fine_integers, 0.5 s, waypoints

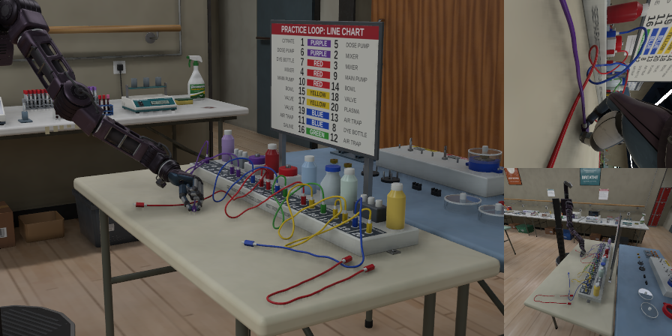R 149 -694 9, -53 -48 -70, 56 -82 13, 0, tips 9 32 104, 13 50 106, 6 37 58, -8 34 52, -18 33 47. Base. Camera -1297 -1733 526, 84 50 -22, 51 -86 0
14851,-69360,907,25237,7063,-9818,0,936,3158,10355,1300,5022,10569,564,3692,5818,-827,3386,5247,-1784,3337,4741,0,0,0

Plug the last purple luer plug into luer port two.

14677,-69207,1593,25297,7110,-9831,0,1462,4921,9638,1682,3003,9639,570,3702,5375,-822,3377,4915,-1776,3339,4430,-11,2,-1
